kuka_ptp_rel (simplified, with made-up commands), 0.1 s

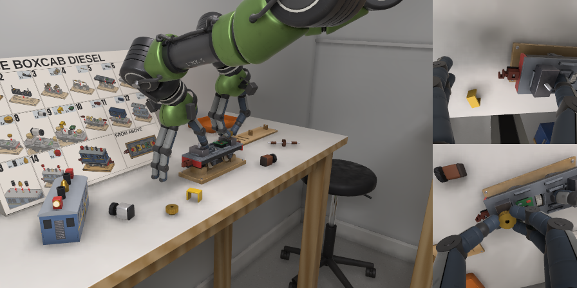R joints -25 27 52 -28 -103 -50, 551 -51 88, 2 5 -100, 25 97 5, 13, tips 0 -15 144, 12 14 145, -12 17 146. L joints -2 18 57 49 -80 79, 558 107 56, 1 -14 -99, -3 -99 14, 126, tips 0 76 146, 12 -75 147, -12 -74 146. Torso joints 843. Base. Camera 26 689 351, 58 -76 -31, -79 -61 2

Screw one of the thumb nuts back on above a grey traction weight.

R: PTP_REL {A1 1.25, A2 1.52, A3 -2.66, A4 6.79, A5 -1.81, A6 11.53}
R: GRIP(0.0)
L: GRIP(117.8)
